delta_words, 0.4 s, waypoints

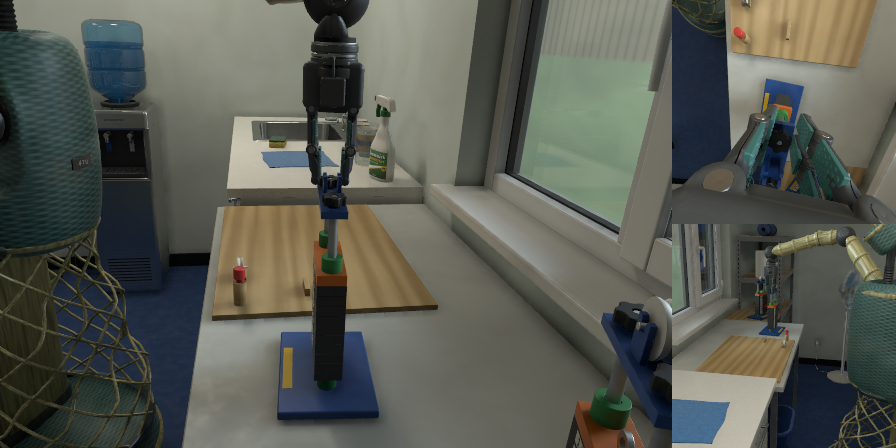R 0 180 713, 1 100 -1, 100 -1 -1, 27. Base. Camera 494, 1 35 94, 100 -4 0

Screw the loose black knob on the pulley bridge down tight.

R right 13 near 6 cw 43 close 15 B500500500
